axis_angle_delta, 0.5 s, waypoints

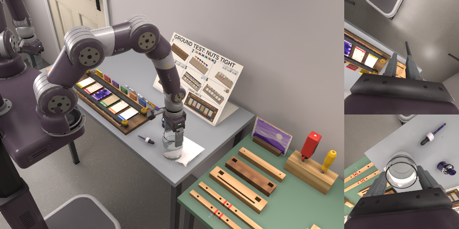R 419 -316 928, 0 -1 -100, 32 95 -1, 81. L 243 408 998, 1 -1 -100, -42 91 -1, 26. Base. Camera -209 -896 1828, 54 50 -68, 70 -72 2

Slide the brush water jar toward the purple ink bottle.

right position: 0.0 0.0 0.0; rotation: 0.08 -0.93 -0.36 0.1; gripper: 6.8
left position: 0.0 0.0 0.0
base: 0.0 0.0 0.0
